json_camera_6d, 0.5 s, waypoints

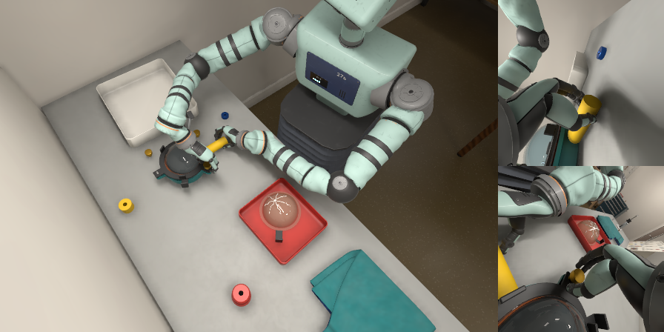R -137 -5 1020, -1 48 87, 85 47 -25, 32, tips 12 17 104, 18 62 105, 4 62 105. L -102 -87 1136, -54 42 73, 57 82 -5, 25, tips 16 -20 104, 21 -58 105, 8 -58 105. Base. Camera 979, 1 -48 -88
{"right": {"position": [-0.137, -0.005, 1.020], "rotation": [0.529, -0.740, 0.415, 0.848, 0.467, -0.249], "gripper": 0.032, "thumb": [0.012, 0.017, 0.104], "index": [0.018, 0.062, 0.105], "middle": [0.004, 0.062, 0.105]}, "left": {"position": [-0.102, -0.087, 1.136], "rotation": [0.620, -0.387, 0.683, 0.566, 0.823, -0.048], "gripper": 0.025, "thumb": [0.016, -0.020, 0.104], "index": [0.021, -0.058, 0.105], "middle": [0.008, -0.058, 0.105]}, "base": [0.000, 0.000, 0.000]}

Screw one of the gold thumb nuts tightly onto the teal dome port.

{"right": {"position": [-0.138, -0.005, 1.018], "rotation": [0.252, -0.846, 0.470, 0.968, 0.223, -0.116], "gripper": 0.032, "thumb": [0.013, 0.017, 0.104], "index": [0.017, 0.062, 0.105], "middle": [0.004, 0.062, 0.105]}, "left": {"position": [-0.102, -0.086, 1.137], "rotation": [0.622, -0.386, 0.681, 0.566, 0.823, -0.050], "gripper": 0.010, "thumb": [0.023, -0.072, 0.066], "index": [0.015, -0.021, 0.084], "middle": [0.004, -0.036, 0.096]}, "base": [0.000, 0.000, 0.000]}
